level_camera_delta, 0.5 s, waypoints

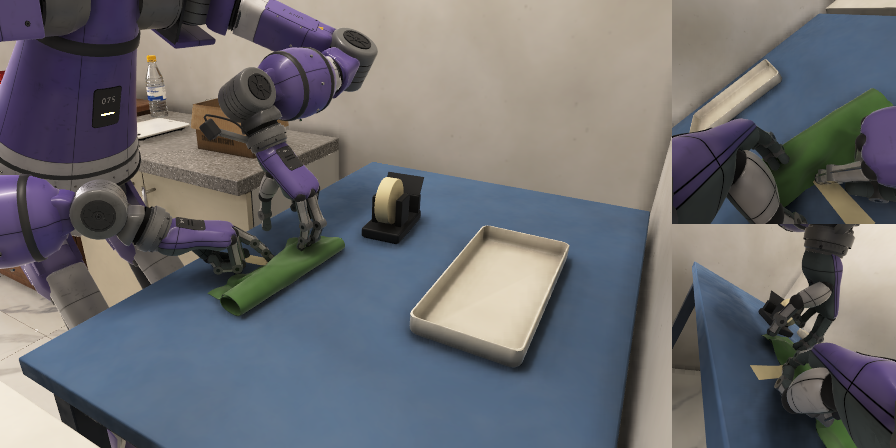R -158 408 687, 33 94 10, 90 -35 27, 0, tips 33 78 94, 28 111 121, 5 40 64, -10 38 59. L -82 355 746, -12 99 8, -83 -14 54, 62, tips 15 -8 124, 24 -85 125, 6 -85 125, -10 -40 66. Base. Camera 396, 0 42 91, 100 0 0

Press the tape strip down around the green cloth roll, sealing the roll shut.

R495475495499499501500t500499501i501499501m500500500r500500500 L500500500500500500501t500500500i500499501m500499500r500500500 B500500500
